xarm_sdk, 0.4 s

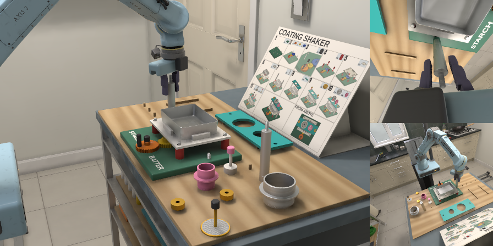R 635 195 1000, 1 0 -100, -92 -40 -1, 32. Camera 201 -891 1367, 36 85 -38, 92 -40 -2
arm.set_servo_cartesian([634.7, 194.9, 1000.3, -179.5, -0.4, -66.3])
arm.set_gripper_position(374)

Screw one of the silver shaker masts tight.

arm.set_servo_cartesian([624.2, 202.3, 999.9, -179.7, -0.8, -12.7])
